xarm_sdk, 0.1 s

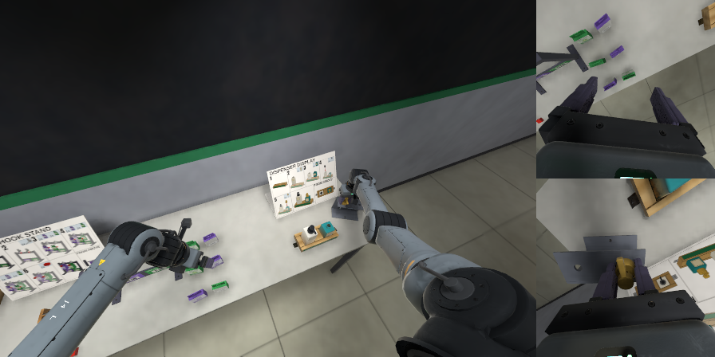R 339 -730 140, 0 0 -100, 69 73 0, 32. L 524 -9 346, 8 -17 -98, -86 -51 2, 94. Base. Camera 215 -52 1027, 46 -43 -78, -68 -73 0
right.set_servo_cartesian([339.5, -730.5, 140.5, 179.9, 0.1, 136.5])
right.set_gripper_position(290)
left.set_servo_cartesian([524.4, -9.1, 345.5, 178.6, -10.9, -58.8])
left.set_gripper_position(850)
base.move(0.0, 0.0, 0.0)

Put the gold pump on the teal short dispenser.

right.set_servo_cartesian([339.5, -730.5, 154.5, 179.9, 0.1, 146.5])
right.set_gripper_position(4)
